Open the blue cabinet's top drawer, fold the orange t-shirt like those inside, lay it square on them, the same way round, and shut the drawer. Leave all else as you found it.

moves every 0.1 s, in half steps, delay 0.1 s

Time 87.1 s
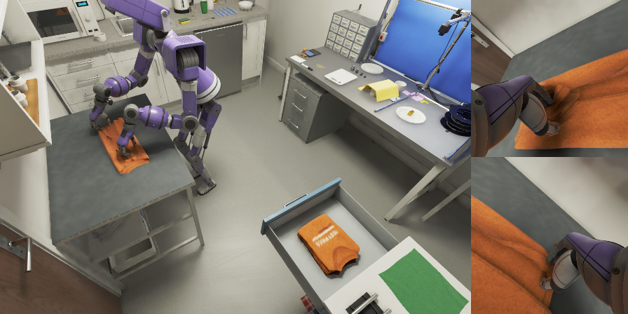C549 R305740522511599508422514439038t515520624i521573625m504574625r487574621e346706602 L357739475508599511557486581043t515482624i521424625m504424625r488424622e437714501

R500500500
hold
hold
R503500503 L503500501
R507500506 L505500507e507498495
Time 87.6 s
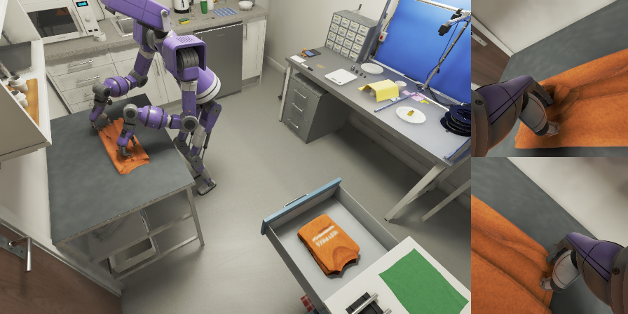C549 R305740522512599509422515440038t515520624i521573625m504574625r487574621e345706601 L357739475508599512557485581043t515482624i521424625m504424625r488424622e437714501

R510500509 L506500510e508500499
R513500510 L508500514
R515502511 L507500519
R516500513 L507500519
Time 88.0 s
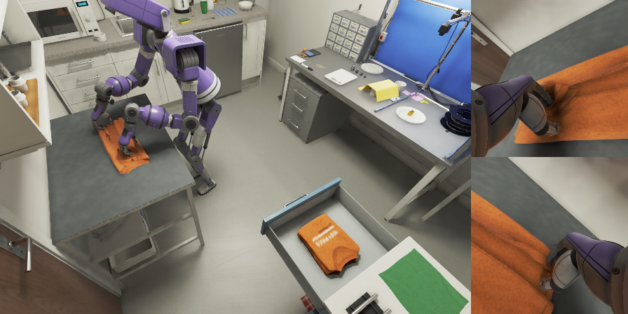C549 R308740524512599509422515440038t515520624i521573625m504574625r487574621e347707603 L359739477508599512557486581043t515482624i521424625m504424625r488424622e439714502

R515500511 L507500519
R513500510 L506500515
L503500507
hold
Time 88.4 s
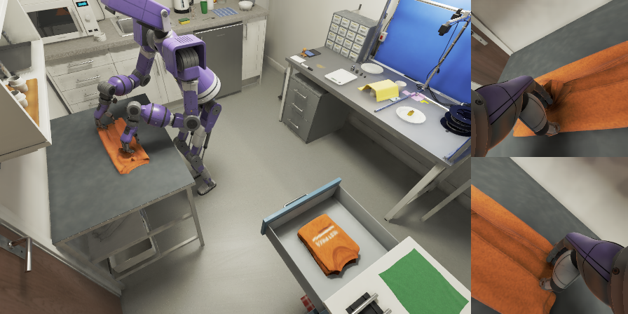C549 R311740527512599509422515440038t515520624i521573625m504574625r487574621e348707606 L360739481508599512557486581043t515482624i521424625m504424625r488424622e440714504

hold
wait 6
R503500503 L504500505
R509500507 L506500510
R510500509 L507502517
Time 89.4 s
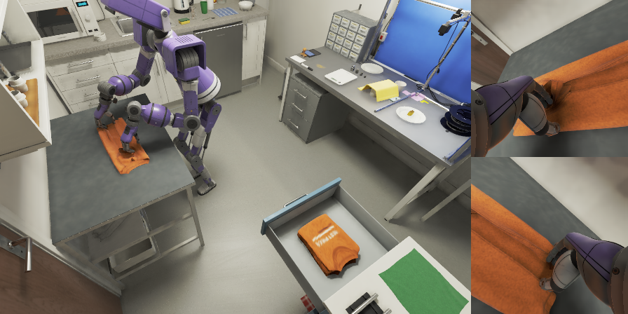C549 R311740527512599509422515440038t515520624i521573625m504574625r487574621e349707606 L360739481508599512557485581043t515482624i521424625m504424625r488424622e440714504

R510502509 L507502519
R510500509 L509500518
R512500508 L509498516
R512500508 L509500518
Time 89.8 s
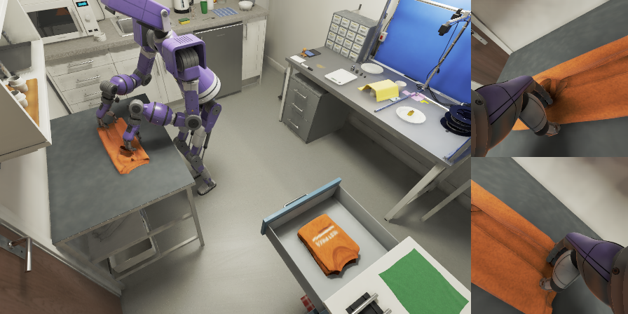C549 R313740529512599509422514440038t515520624i521573625m504574625r487574621e350708608 L362739485508599512557486581043t515482624i521424625m504424625r488424622e442715506

R512498508 L507500519
R509492507 L506494515e505498496
R507486508 L504486511e501496487
R507478506 L505478507e496498489
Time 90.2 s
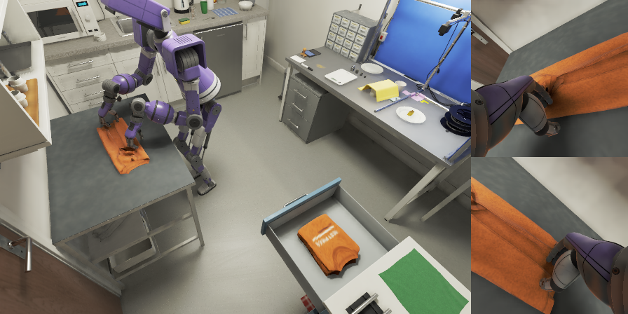C549 R316739530512599509422514440038t515520624i521573625m504574625r487574621e351708610 L364738488508599512557486581043t515482624i521424625m504424625r488424622e444715507

R505472502 L502474506e490500496
R503480501 L501482504e490500497
Le496498500
hold
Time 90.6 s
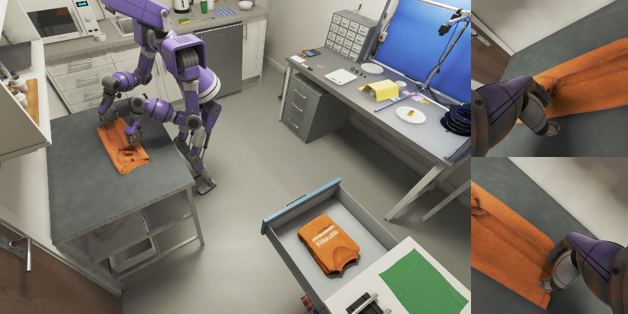C549 R317734531512599509422515440038t515520624i521573625m504574625r487574621e350708610 L364734490508599512557486581043t515482624i521424625m504424625r488424622e443715506

hold
hold
hold
R501498502500494500500t500497500i500503500m500503500r500503500 L493496499500506500500t500503500i500497500m500497500r500497500
R500496506498490501500t500492500i500508500m500508500r500508500 L484494498500512500500t500506500i500494500m500494500r500494500
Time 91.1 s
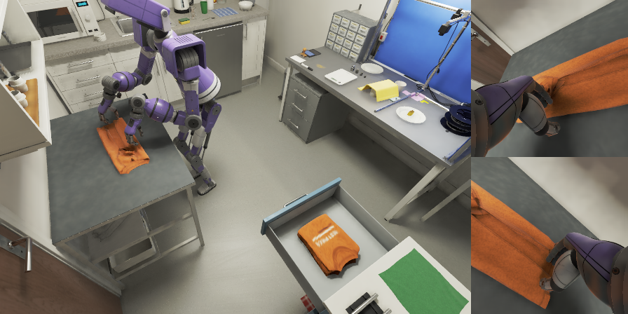C549 R317734531512599509422515439038t515520624i521573625m504574625r487574621e350708610 L364734490509599512557485581043t515482624i521424625m504424625r488424622e443715506

R501494508498486501500 L478492498501516502500t500505500m500495500
R502494510497484499500i500505500r500505500 L475490497501520502500
R502496510497482499500 L473490498501522502500
R504496511496480500500 L470490499499524503500
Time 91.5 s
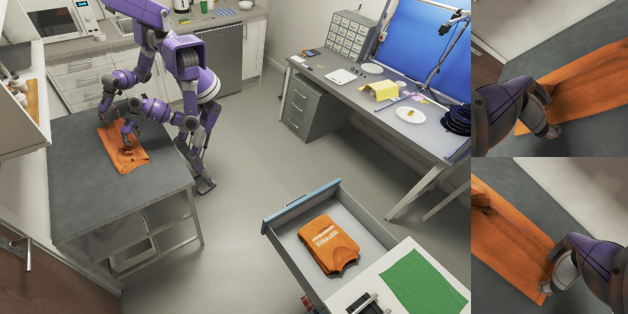C549 R317733533511599508429514431053t515513624i521581625m504581625r487581622e349706614 L359732489509599511568486572053t515487624i521419625m504419625r488418622e440714503

R504494511496478501500 L468490500499526503500
R503494512496476501500 L467490503501528502500
R503496512496474500500 L465490503501530502500
R503496512496474500500 L461490505501532502500
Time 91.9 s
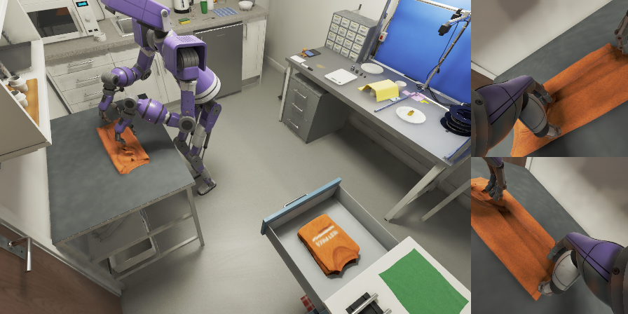C549 R318732535508599507442511419054t515513624i521581625m504581625r487582622e347704620 L352730489510599509581487557054t515487624i521419625m504419625r488418622e435712498

R503494512496474500500 L460492508501532502500
R504494511496472500500 L459494510500534504500
R504496509494470500500 L460494512500534504500
R502498510494470500500 L458494513501536504500
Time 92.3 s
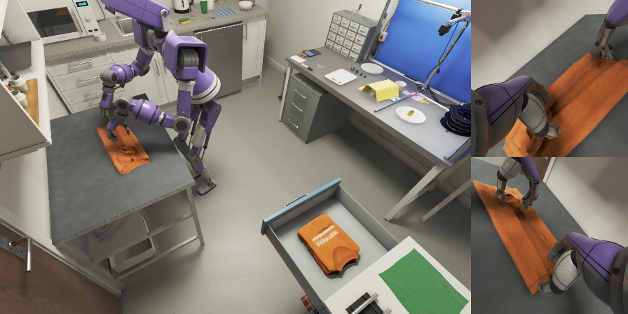C549 R318731538507600506461508408054t515513624i521581625m504581625r487582622e345700626 L343728491510599506593488535054t515487624i521419625m504419625r488418622e429710494

R502498510496470500500 L457496515501536502500
R504498509496470500500 L455496518499536503500
R503500507494470500500 L454498521500536504500
R502500506494470500500 L454500525501538504500e466476475
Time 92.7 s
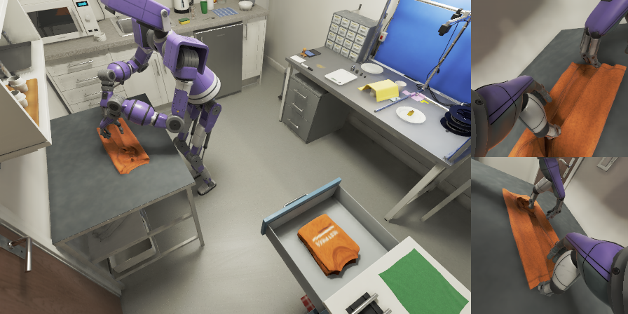C549 R319730540505600503483504402054t515513624i521581625m504581625r487582622e343696630 L334727494510599503599490508054t515487624i521419625m504419625r488418622e422707490

R502500506496470500500 L457502526501536504500e468470468
R501502504496468500500 L456502524501536504500e464472476
R503504503496468500500 L457504528501536504500e462474485
R503504503494470500500 L457504532500536504500e460472486
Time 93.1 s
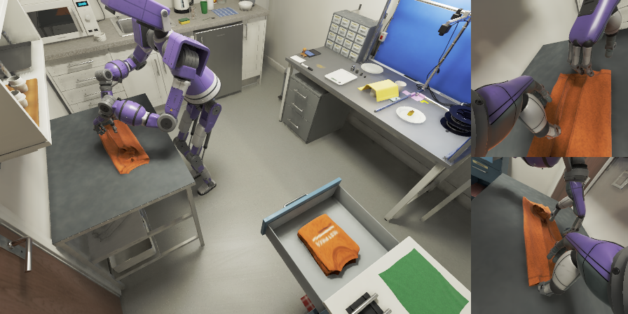C549 R320731541505600500506500400054t515513624i521581625m504581625r487582622e340693632 L324728500509600501598492480054t515487624i521419625m504419625r488418622e414701485

R503502501494472500500 L459506532500536504500e458472493
R503504501496472500500 L460508534501534502500
R502504499496472501500 L462508535501532502500
R502506499496472501500 L463508537501532502500
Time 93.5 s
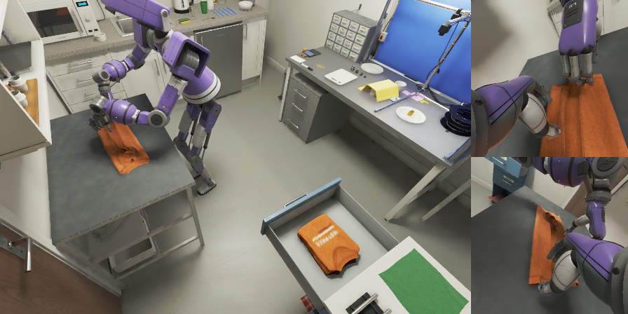C549 R320731541505600497528496404054t515513624i521581625m504581625r487582622e338692632 L315729507507600499589493455054t515487624i521419625m504419625r488418622e405695484

R502506499496474500500 L464508534501530504500
R501504497496476500500 L466510533500528504500
R501506497496478500500 L468512532499526503500
R503506497496480501500 L472510533501524502500
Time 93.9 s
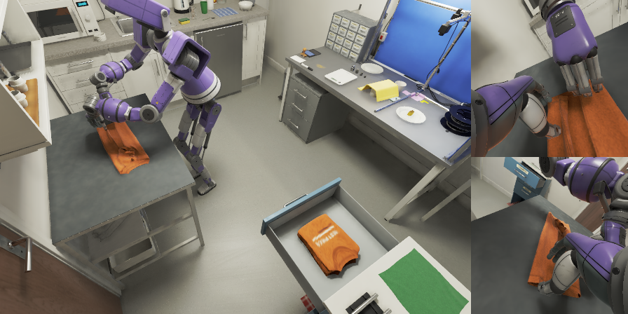C549 R321732540505600495546493411054t515513624i521581625m504581625r487582622e336692629 L307732514504600497577495436054t515487624i521419625m504419625r488418622e395691489

R501504497498482501500 L473508530501522502500e464474517
R501504497497484499500 L476508527501520502500e466470512
R501504497497486499500 L479508523501518502500e470472512
R501504497498488501500 L482508520499514503500e476476514
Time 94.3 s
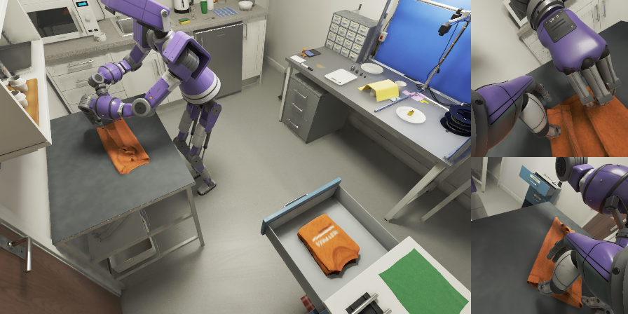C549 R321734540506600493557491419054t515513624i521581625m504581625r487582622e335692626 L301733521503600497565496424054t515487624i521419625m504419625r488418622e387685493

L489504511498508501500
R499500498500498500500 L497500503
hold
R500500500
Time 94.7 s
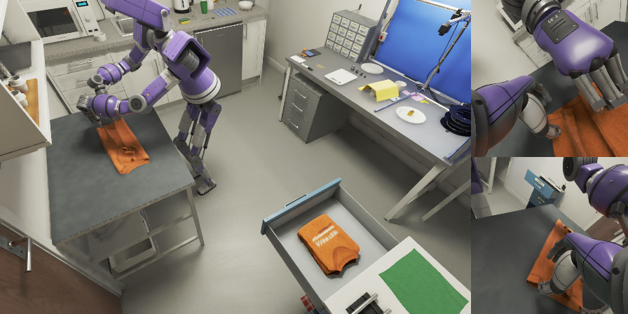C549 R321734539506600493561491421054t515513624i521581625m504581625r487582622e334692624 L299734523503600496561495421054t515487624i521419625m504419625r488418622e383681495

hold
hold
R500510500 L500510500
R500522500 L500520500499500498500e496496501
R500528500 L500526500e496494500
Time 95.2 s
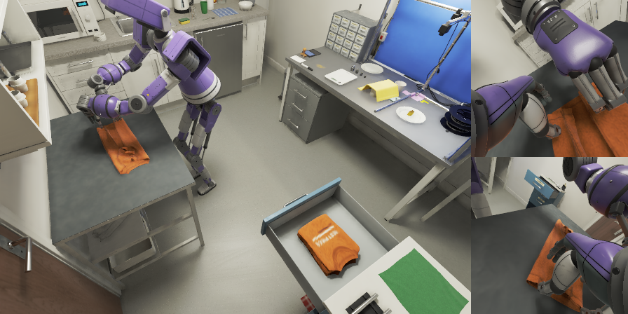C549 R321735539506600493561491421054t515513624i521581625m504581625r487582622e334692624 L299735523503600496561496421054t515487624i521419625m504419625r488418622e383682495

R500530500 L500528500e496494500
R500528500501500502500 L500528500e496496501
R500522500 L500522500e496496501
R500518500 L500516500e498498501
